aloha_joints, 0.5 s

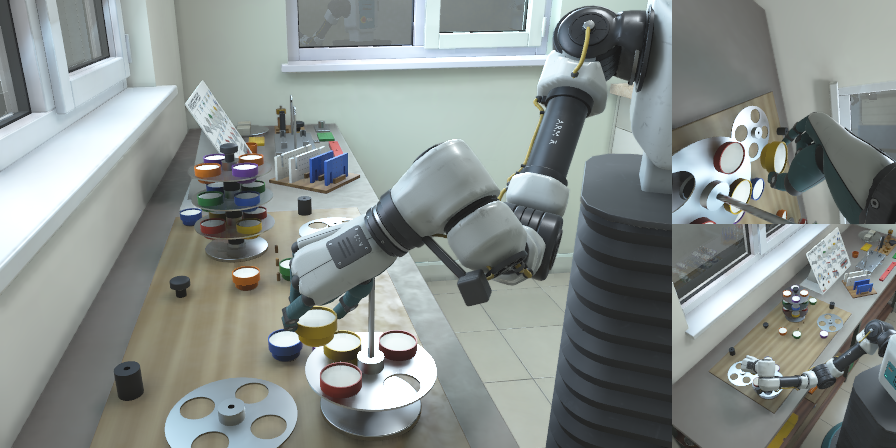R joints 40 8 81 -40 -97 10, 527 -425 161, -35 -44 -82, 78 -62 0, 30, tips 15 14 124, 15 74 125, 6 45 62, -10 42 56, -22 42 51. Torso joints 316. Base. Camera 1055 -165 504, -85 -37 -36, -40 92 -1
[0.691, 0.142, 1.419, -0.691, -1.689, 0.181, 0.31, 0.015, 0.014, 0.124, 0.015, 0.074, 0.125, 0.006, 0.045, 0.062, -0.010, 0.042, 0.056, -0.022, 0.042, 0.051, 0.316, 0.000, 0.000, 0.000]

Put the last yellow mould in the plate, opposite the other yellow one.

[0.508, -0.112, 1.582, -0.901, -1.605, 0.096, 0.15, 0.016, 0.031, 0.122, 0.017, 0.058, 0.123, 0.006, 0.044, 0.063, -0.011, 0.042, 0.057, -0.021, 0.042, 0.051, 0.316, 0.000, 0.000, 0.000]
